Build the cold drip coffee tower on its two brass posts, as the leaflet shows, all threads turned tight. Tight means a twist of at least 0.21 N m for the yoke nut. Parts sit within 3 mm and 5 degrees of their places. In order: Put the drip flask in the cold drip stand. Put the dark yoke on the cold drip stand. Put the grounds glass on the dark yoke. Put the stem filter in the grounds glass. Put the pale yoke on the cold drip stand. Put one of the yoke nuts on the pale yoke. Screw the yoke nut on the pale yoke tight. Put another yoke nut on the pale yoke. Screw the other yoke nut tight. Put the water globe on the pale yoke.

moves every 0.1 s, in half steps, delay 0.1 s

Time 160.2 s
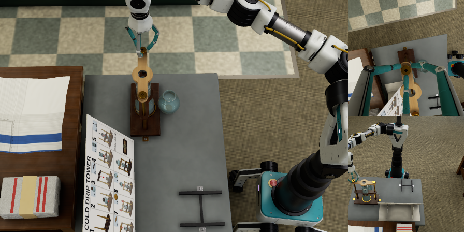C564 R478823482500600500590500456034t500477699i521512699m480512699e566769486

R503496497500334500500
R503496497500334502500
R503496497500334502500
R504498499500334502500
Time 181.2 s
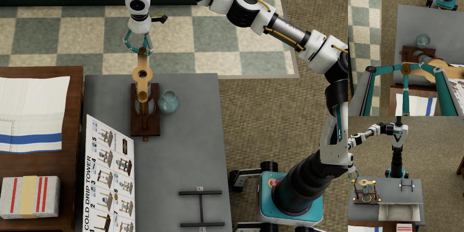C564 R478824482501600500457500409022t500483698i515509698m485508698e565770486

R503494497500540500500
R503494497500538502500
R503494497502538502500
R503494497502538500500
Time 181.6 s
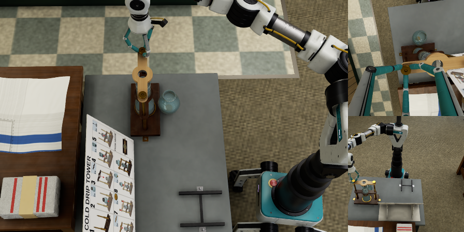C564 R478825482500600500439500420022t500483698i515509698m485508698e566770486

R502494498500540500500
R502494498500540500500
R502494498500540500500
R504494499500540500500
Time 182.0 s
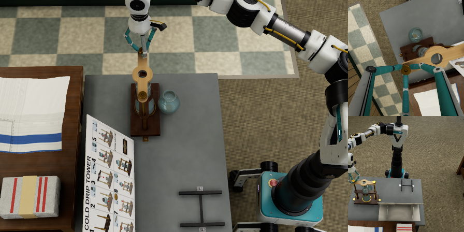C564 R478825482501600500424500435022t500483698i515509698m485508698e565770486

R503494497500540500500
R503494497500540500500
R503494497500540500500
R503494497502538500500i468481484m530481485
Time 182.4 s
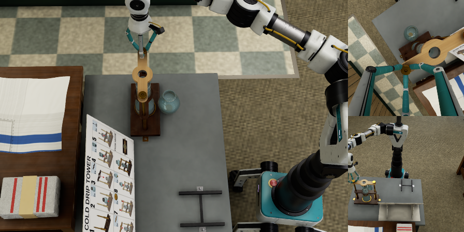C564 R478825482501600500412500453022t500482698i515509698m485508698e565770486

R505494497502538502500
R505494497502538502500
R504494499500538502500
R502494498500528500500
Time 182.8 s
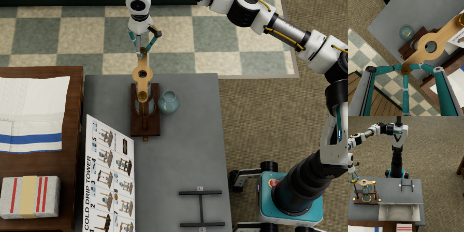C564 R478825482500600500404500472022t500483698i515508698m485508698e566770487

hold
hold
hold
hold
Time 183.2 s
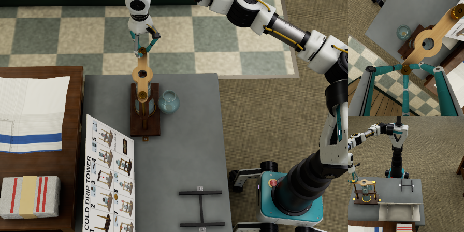C564 R477825482500600500402500479022t500482698i515508698m485508698e565770486

R503494497500456500500t500519493i475486488m523485489
R503492497500412500500t500506498i491495497m508495497
R505492497500374500500t500499500i501500500m500501500
R504492499500358500500t500499500i502500500m500501500
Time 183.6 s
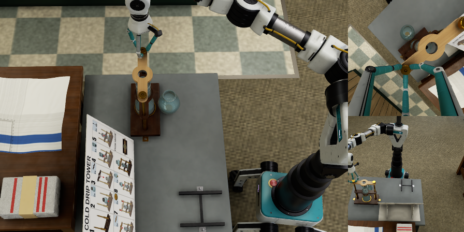C564 R477824482500600500415500447024t500481699i516509699m484508698e565770486

R504494499500352500500t500499500i502500500m499501500
R505496497500352500500t500499500i501500500m499501500
R503498497500350500500t500498500i501501500m498502500
R503498497500352500500
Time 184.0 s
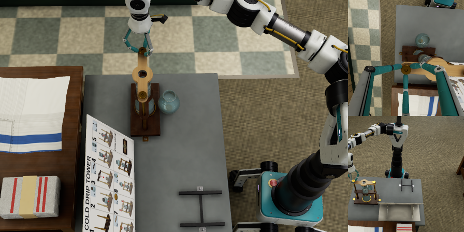C564 R478824482500600500478500402029t500479699i518510699m482510698e565769486

R503498497500352500500t500499500i502501500m499501500
R503498497500352500500t500498500i502501500m499501500
R503498497500350500500
R505496497500358500500t500501501i498499501m501500501
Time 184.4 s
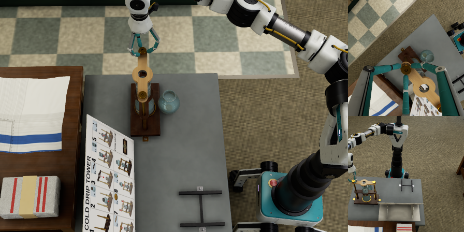C564 R477824482501600500555500416034t500476699i520512699m480511699e565769486

R505496497500394502500t500508501i493496501m506497501
R505496497500436502500t500511500i491495500m509495500
Rt500505498i492496497m507496498
Rt500512495i483489492m516491493
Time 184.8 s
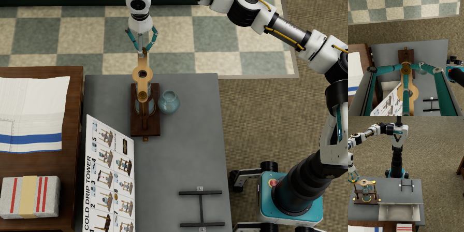C564 R478824482500600500586500450024t500482700i516510700m483509700e566769487

R503498497t500520492i475483488m527486488
Rt500520492i475483488m527486488
hold
Rt500519493m527486488
R503496497500502500500t500522492i471480486m531484486
R503496497500512500500t500525490i468479483m534482483
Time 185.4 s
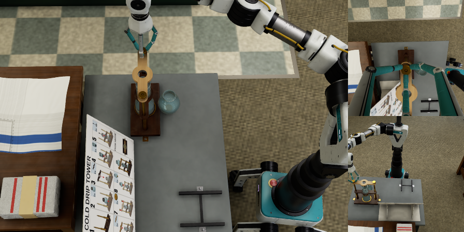C564 R478824482500600500587500450022t500483698i515509699m485509699e566769487

R503496497502524500500i467478483
R503496497502534500500m534481483
R505496497502538500500
R505496497500540500500i465480482
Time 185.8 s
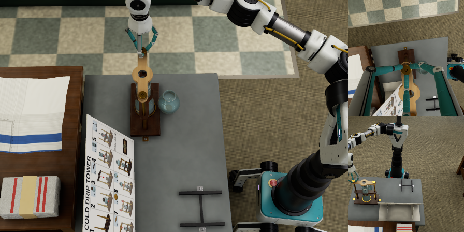C564 R477824482500600500579500438022t500483698i516508699m486510698e566769486

R504496499500540500500
R504496499500542500500
R505496497500542500500
R505496497500540500500i465481482m532479483
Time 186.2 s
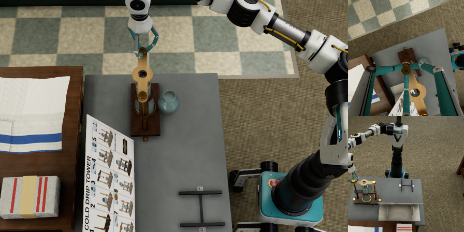C564 R477824482500600500563500422022t500483698i516508699m486510698e566769486

R505496497500540500500
R503496497500540500500
R503496497502540500500
R503494497502540500500
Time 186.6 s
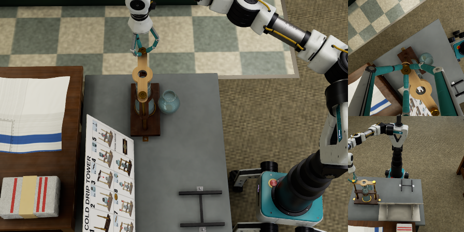C564 R478824482501600500545500411022t500483698i515508699m485509698e565769486

R503494497502540500500
R503496497500540502500
R503496497500540502500
R505496497500540502500
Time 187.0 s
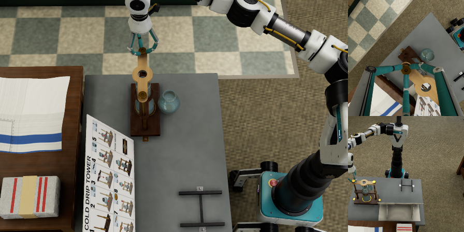C564 R478824482500600500525500403022t500483698i515508699m485509698e566769486

R503494497500542500500
R503494497500542500500
R503494497500542500500
R503496497500540500500
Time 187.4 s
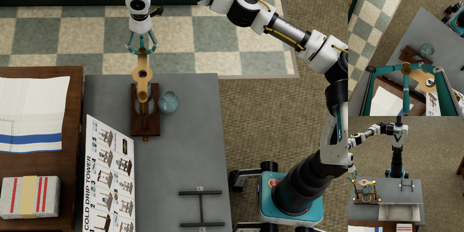C564 R478824482500600500502500400022t500483698i516508699m485509698e566769486

R503496497500540500500
R503496497500540500500
R503494497502540500500
R503494497502540500500
